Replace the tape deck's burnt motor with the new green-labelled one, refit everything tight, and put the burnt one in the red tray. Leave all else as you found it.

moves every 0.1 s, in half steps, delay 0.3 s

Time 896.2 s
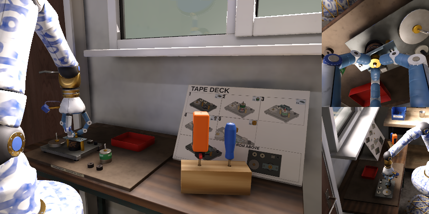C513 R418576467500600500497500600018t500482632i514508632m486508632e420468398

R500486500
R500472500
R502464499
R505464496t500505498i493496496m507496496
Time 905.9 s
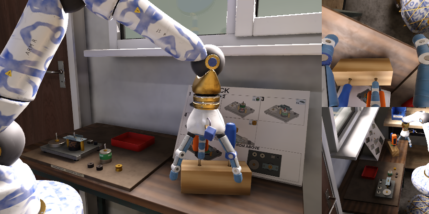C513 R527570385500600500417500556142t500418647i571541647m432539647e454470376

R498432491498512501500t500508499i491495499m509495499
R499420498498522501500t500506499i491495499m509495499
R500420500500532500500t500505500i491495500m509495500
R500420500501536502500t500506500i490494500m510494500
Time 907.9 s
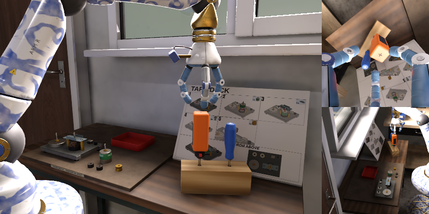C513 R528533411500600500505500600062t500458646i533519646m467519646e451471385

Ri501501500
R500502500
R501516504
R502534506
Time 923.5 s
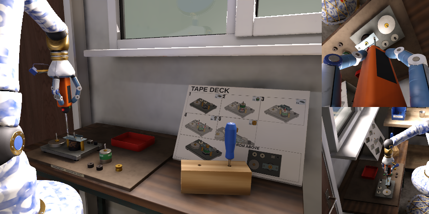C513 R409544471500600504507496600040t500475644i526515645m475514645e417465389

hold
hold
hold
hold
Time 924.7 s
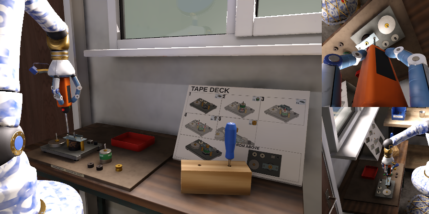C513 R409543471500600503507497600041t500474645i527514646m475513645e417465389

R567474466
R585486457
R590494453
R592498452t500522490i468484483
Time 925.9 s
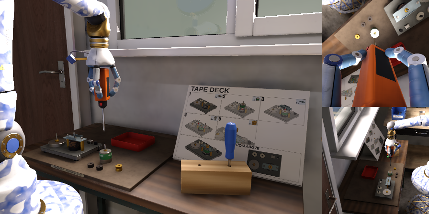C513 R456534448500600503507497600041t500474645i526515646m475513646e422461372

R594498453
R594498453
R593498454
R593498454499498498500
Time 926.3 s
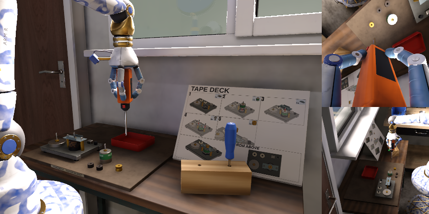C513 R477534438500600503507497600041t500474645i526515646m475513646e426461374

R594498453
R593498454
R593498454
R593498454
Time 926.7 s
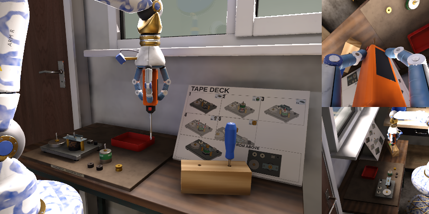C513 R498534427500600502506498600041t500474645i526515646m475513646e434463378

R591502455
R574516463
R553532474
R528536487e518514514
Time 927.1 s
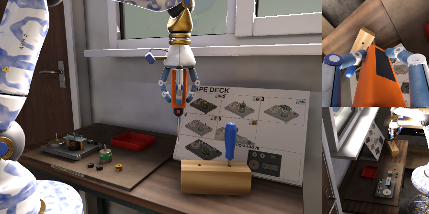C513 R519534417500600502506498600041t500474645i526515646m475513646e446468383

R508534497
R498518501
hold
hold
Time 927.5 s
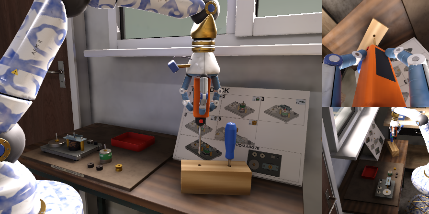C513 R529541412500600502506498600041t500474645i526515646m475513646e451471386

hold
R500498500
R499506498t500518492i473485486m527485486
R498518497502500499500t500516493i476487488m524487488
R498524497503500498500t500514494i478488490m522488490
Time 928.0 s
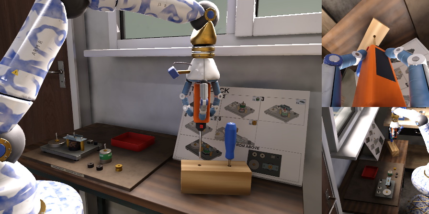C513 R529542412501600502506498600041t500474645i526515646m475513646e451471386

R499524498t500513495i479489491m521489491
R499528498i480489492m520490492
R500536500t500512496i481490493
R500544500m519491492
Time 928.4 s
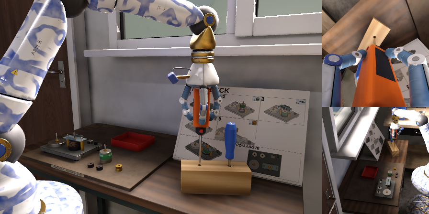C513 R529547412502600503506497600041t500473645i526515646m474513646e451471386

R499548498i482490492
R499544498m518491492
R500530500i482491493m518491493
R500516500
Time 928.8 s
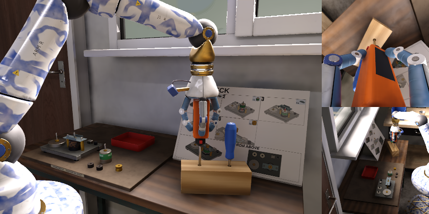C513 R529556412502600503506497600042t500473646i527514647m474513646e452472387

hold
Rt500512495
hold
hold
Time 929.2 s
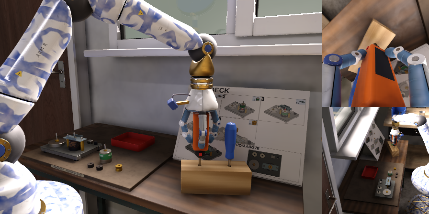C513 R529562412502600503506497600042t500473646i527514647m474513646e453473388

R498498501t500506498i491495497m509495497
Rt500500501i500499500m501500500
R500498500t500499500i501500500m499500500
Rt500499500i501501500m499501500
Rt500498499i501501499m498501499
Rt500497499i502502499m498501499
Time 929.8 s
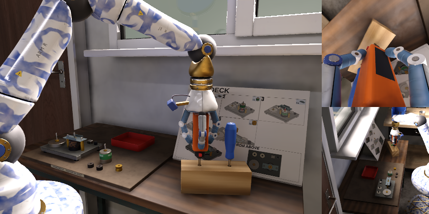C513 R528562412502600503506497600044t500471647i528514647m473513647e453473388

Rt500491500i506505500m493505500
Rm494505500
Rt500493501
hold
Rm499501500
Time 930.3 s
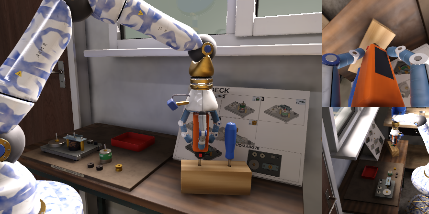C513 R528562412502600503506497600055t500465646i532518647m469516646e453473388

hold
R500500500m500501500
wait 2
R500480500
R500454500
R500428500
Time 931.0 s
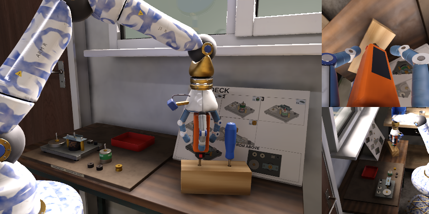C513 R528562412502600503506497600064t500461647i535520647m466520646e453473388

R499410498
R496398501
R488402507t500502500i497499500m502499500
R458436524500504503500t500503500i496498499m503498500
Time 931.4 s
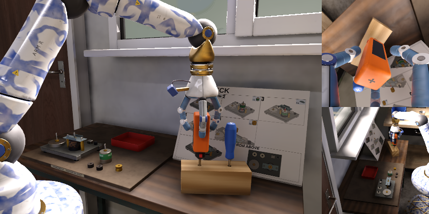C513 R528548412502600503506496600064t500461647i535520647m466520646e450470385

R425472540500510503500t500507498i490494497m509495498
R407492549498512501500t500501500i498499500m502499500
R405500550498510501500i501501500m499500500
R407506549500510503500i504502501
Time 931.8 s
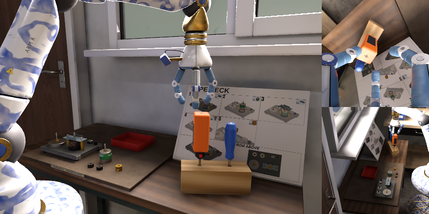C513 R519533417502600503510496599056t500464646i531518646m469518646e443467382

R407510549500512503500m498501501
R408514548498512501500
R410520549500510503500
R410524547500510503500
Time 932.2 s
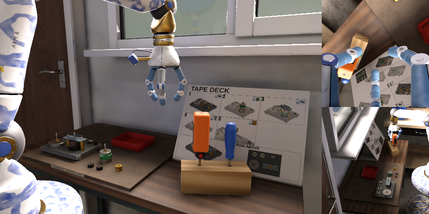C513 R498534428502600502518497598057t500463646i531518646m468518646e432463377

R410528547500510503500
R411528548500510503500
R412530550501510502500
R411530548501510502500
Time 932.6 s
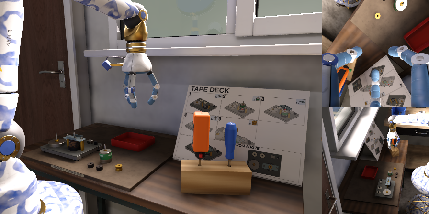C513 R478540438501600502526498596058t500463647i532518646m468518647e426462375

R410530547500510503500
R413530547498510501500
R410530547500510500500
R411530548501510502500
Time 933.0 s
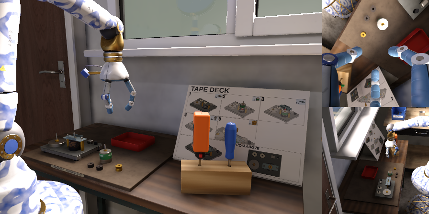C513 R458546449501600501534499594058t500463647i532518646m468518647e424462377

R411530548501510502500
R413530547501510502500
R413532547501510502500e481510541
R425540540501508502500
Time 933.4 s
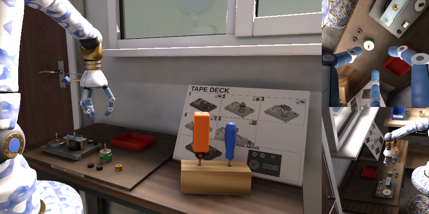C513 R438553459501600500542499591058t500463647i532518646m468518647e422463384

R439550532501506502500
R464548519
R483538510
R495520504
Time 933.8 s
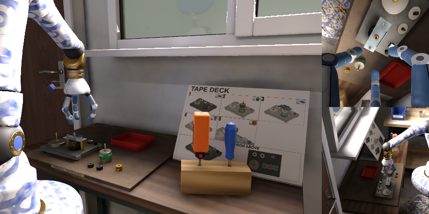C513 R421563468500600500548500588058t500463647i532518646m468518647e418466393

R500506500
hold
hold
R503512500
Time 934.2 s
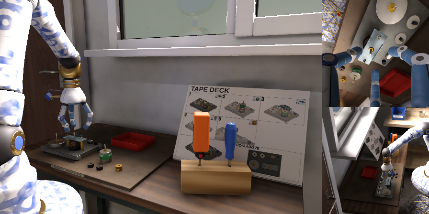C513 R418568469500600500548500588058t500463647i532518646m468518647e418467396

R504524499
R503528498
R502526499
R500522500
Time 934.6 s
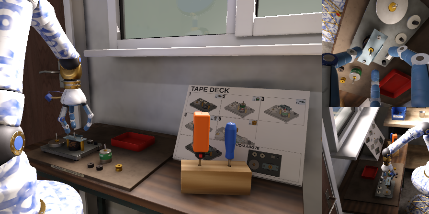C513 R419571469500600501548500588058t500463647i532518646m468518647e418468397

R500516500
hold
hold
R500500500t500503500i498499500m503498500
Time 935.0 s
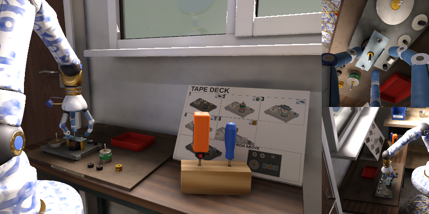C513 R419576469500600501548500588058t500463647i532518646m468518647e418469400

Rt500505500i496498500m505497500
hold
Rt500499500i496498501m505497500
Rt500498500i496498501m505497500
Ri496498500m505497500
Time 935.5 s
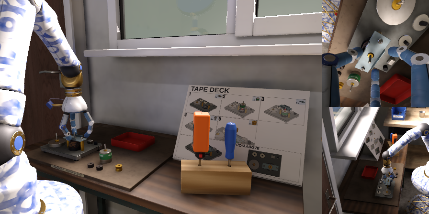C513 R419576469500600501548500588052t500466647i530517646m471517647e418469400

Ri495497500m505497500
Ri495497500m505497500
Ri495497500m505497500
Ri495497500m501500500
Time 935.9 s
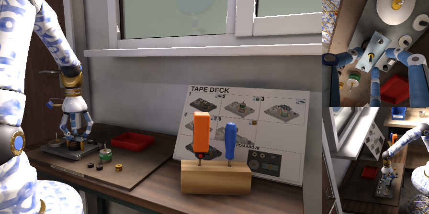C513 R419576469500600501548499588046t500465647i525515647m476514647e418469400

Ri495497500
Ri495497499m499500499
Ri494496499
Ri494496499
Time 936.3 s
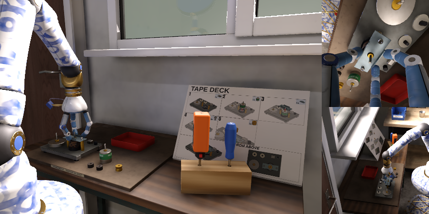C513 R419576469500600501548499588040t500464647i521512647m480512647e418469400

Ri498497500
Rt500505499i497497498m504497499
Rt500506499i496496497m506496498
Rt500507499
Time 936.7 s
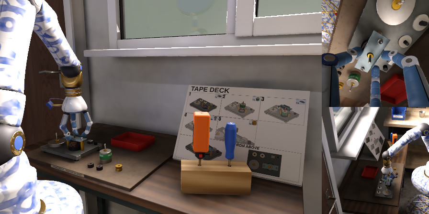C513 R419576469500600501548499588038t500464647i516511647m479512646e418469400

Ri496495498
R500492500t500506499i496495498
R500488500
R502490499
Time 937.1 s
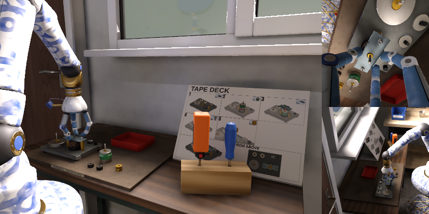C513 R419576469500600501548500588034t500465647i515511646m483511646e418469400

hold
hold
hold
R500484500
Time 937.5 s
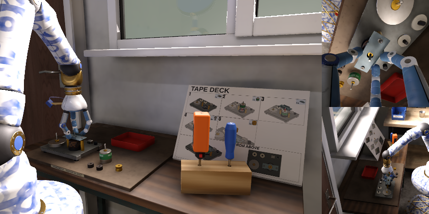C513 R419574469500600501548499588033t500464647i514511646m483511645e418468399

R500470500
R499464498
R504464495
R519472479498496501500
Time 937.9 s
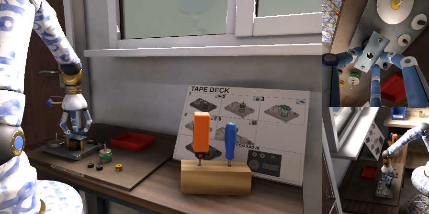C513 R419572469500600501548499588033t500464647i514511646m483511645e418468397

R536482461498492501500
R546490448498490501500
R553498441496490501500
R556502441496490501500t500506498i498494498m501497499
